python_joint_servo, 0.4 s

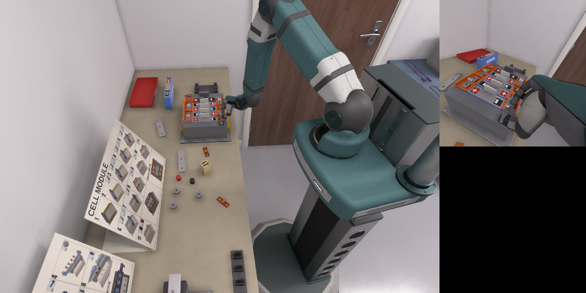R joints 70 54 122 -40 39, 265 -471 135, 43 -9 -90, -18 -98 1, 1, tips 18 34 106, 19 55 108, 7 45 63. Torso joints 845. Base. Camera 495 425 936, -16 -65 -74, -97 25 -1
arm.servo_j([1.225, 0.944, 2.123, -0.703, 0.683])
arm.gripper.move(0.001)
arm.move_thumb(0.018, 0.034, 0.106)
arm.move_index(0.019, 0.055, 0.108)
arm.move_middle(0.007, 0.045, 0.063)
torso.move(0.845)
base.move(0.000, 0.000, 0.000)

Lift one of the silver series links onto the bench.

arm.servo_j([1.106, 0.998, 2.311, -0.943, 0.686])
arm.gripper.move(0.000)
arm.move_thumb(0.019, 0.039, 0.104)
arm.move_index(0.020, 0.050, 0.105)
